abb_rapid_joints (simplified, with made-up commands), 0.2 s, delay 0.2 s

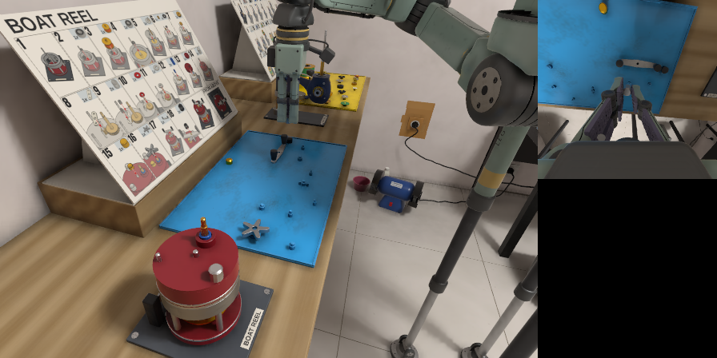R joints 87 101 -74 122 -73 98 -134, 582 -158 125, 0 0 -100, -15 -99 0, 13. Torso joints 618. Camera 586 512 387, 5 -84 -55, -100 -6 1
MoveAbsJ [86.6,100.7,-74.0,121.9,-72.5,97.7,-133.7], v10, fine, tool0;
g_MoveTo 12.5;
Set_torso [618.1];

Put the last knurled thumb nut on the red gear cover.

MoveAbsJ [72.5,104.5,-73.2,120.3,-69.2,96.5,-125.7], v300, fine, tool0;
g_MoveTo 0.0;
